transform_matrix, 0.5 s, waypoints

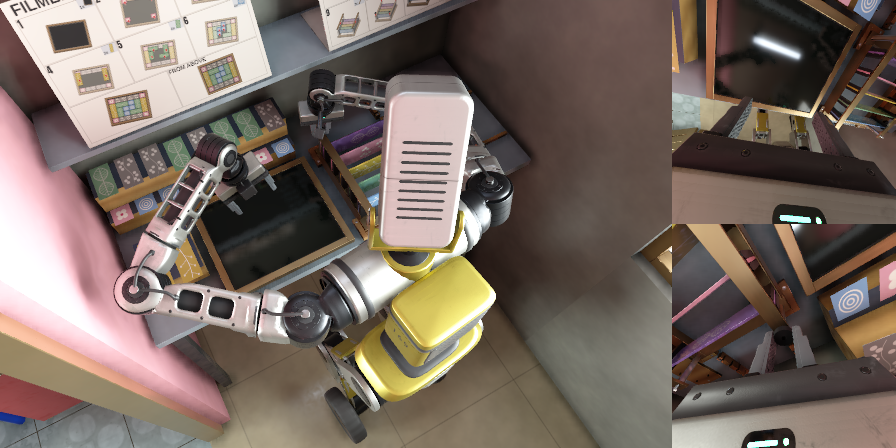R 535 -124 936, 16 -4 -99, 40 91 3, 24. L 388 149 1048, -2 -21 -98, 0 -98 21, 85. Base. Camera -210 321 2049, 38 -25 -89, -57 -82 -1
right matrix: -0.901 0.404 0.160 0.535 0.404 0.914 -0.036 -0.124 -0.160 0.032 -0.987 0.936; gripper: 0.024
left matrix: 1.000 -0.004 -0.023 0.388 -0.009 -0.978 -0.210 0.149 -0.022 0.210 -0.978 1.048; gripper: 0.085
base: 0.000 0.000 0.000

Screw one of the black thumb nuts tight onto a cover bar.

right matrix: -0.046 0.987 0.155 0.533 0.999 0.049 -0.017 -0.125 -0.025 0.154 -0.988 0.936; gripper: 0.000
left matrix: 1.000 -0.004 -0.023 0.388 -0.009 -0.978 -0.209 0.149 -0.021 0.210 -0.978 1.048
